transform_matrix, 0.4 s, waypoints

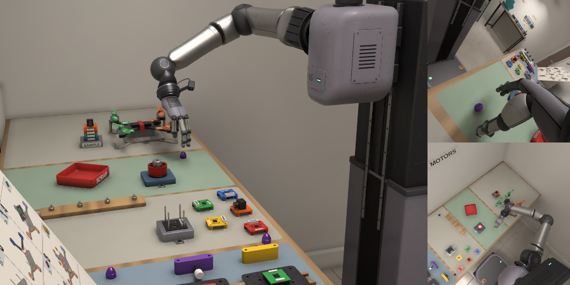R 378 -283 58, 0 0 -100, -10 99 0, 72, tips 12 -5 105, 20 80 106, 5 81 105, -8 34 55. Base. Camera 725 1150 523, -28 -91 -31, -96 30 -1
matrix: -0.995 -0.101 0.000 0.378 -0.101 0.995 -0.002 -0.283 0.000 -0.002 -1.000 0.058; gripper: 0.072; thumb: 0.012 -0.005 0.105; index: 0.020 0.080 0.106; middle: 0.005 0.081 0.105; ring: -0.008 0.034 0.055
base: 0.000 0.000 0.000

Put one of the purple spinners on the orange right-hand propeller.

matrix: -0.995 -0.101 0.014 0.372 -0.101 0.995 -0.004 -0.283 -0.014 -0.006 -1.000 0.051; gripper: 0.056; thumb: 0.013 0.005 0.105; index: 0.020 0.076 0.105; middle: 0.005 0.075 0.105
